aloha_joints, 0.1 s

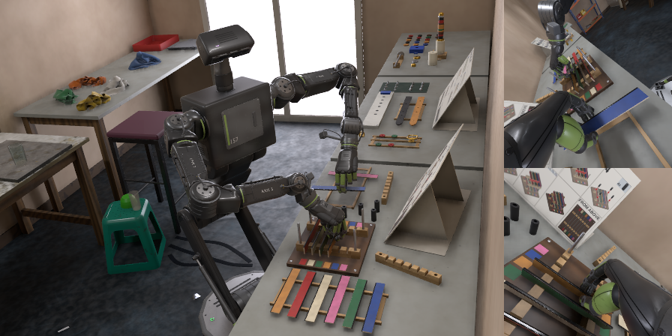R joints 70 22 -92 99 37 -58 57, 489 32 59, 3 2 -100, 85 53 4, 6, tips 15 34 125, 24 55 126, 7 55 126, -10 42 56, -22 42 51. L joints 41 87 -69 130 82 -33 -21, 320 251 79, 3 -1 -100, -52 86 -3, 25, tips 15 -26 124, 24 -66 125, 6 -66 125, -10 -41 61, -21 -40 55. Torso joints 420. Base. Camera 1526 -943 1051, -74 50 -45, 60 79 -13
[0.711, 1.518, -1.198, 2.273, 1.431, -0.579, -0.370, 0.26, 0.015, -0.026, 0.124, 0.024, -0.066, 0.125, 0.006, -0.066, 0.125, -0.010, -0.041, 0.061, -0.021, -0.040, 0.055, 1.213, 0.390, -1.609, 1.720, 0.652, -1.013, 1.000, 0.06, 0.015, 0.034, 0.125, 0.024, 0.055, 0.126, 0.007, 0.055, 0.126, -0.010, 0.042, 0.056, -0.022, 0.042, 0.051, 0.420, 0.000, 0.000, 0.000]

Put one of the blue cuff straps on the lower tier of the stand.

[0.723, 1.491, -1.165, 2.330, 1.199, -0.531, -0.040, 0.11, 0.015, -0.031, 0.123, 0.023, -0.064, 0.125, 0.006, -0.063, 0.124, -0.010, -0.041, 0.061, -0.021, -0.040, 0.055, 1.227, 0.392, -1.600, 1.732, 0.670, -1.027, 0.995, 0.12, 0.015, 0.034, 0.125, 0.024, 0.059, 0.126, 0.007, 0.060, 0.126, -0.010, 0.042, 0.058, -0.021, 0.041, 0.053, 0.420, 0.000, 0.000, 0.000]
